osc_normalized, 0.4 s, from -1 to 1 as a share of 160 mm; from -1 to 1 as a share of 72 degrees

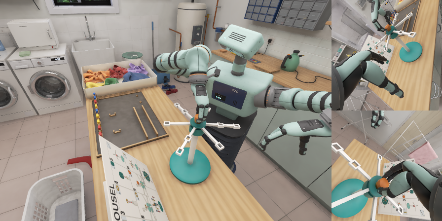R 523 43 295, -1 -1 -100, 74 68 -1, 24, tips 12 20 104, 18 56 105, 4 56 105. L 503 295 308, 1 1 -100, -47 88 0, 81, tips 13 10 103, 18 -89 104, 3 -90 105. Base. Camera 935 230 647, -61 -51 -60, -66 75 2

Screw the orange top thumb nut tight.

[0.012, 0.004, -0.003, -0.002, -0.008, -0.659, 0.78, 0.000, 0.000, 0.000, 0.000, 0.000, 0.000, 0.000, 0.000, 0.000, -0.002, 0.000, 0.001, 0.000, 0.000, 0.000, -1.00, 0.000, 0.000, 0.000, 0.000, 0.000, 0.000, 0.000, 0.000, 0.000, 0.000, 0.000, 0.000]
